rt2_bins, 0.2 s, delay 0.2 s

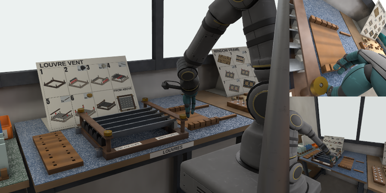R 438 -62 90, 1 0 -100, 60 -80 0, 34, tips 11 21 103, 20 68 105, 6 68 105. Base. Camera -312 571 421, 83 -49 -26, -51 -86 -1

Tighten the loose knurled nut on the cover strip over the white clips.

0 127 134 135 128 128 128 104 130 126 128 128 128 128 128 128 128 128 128 128
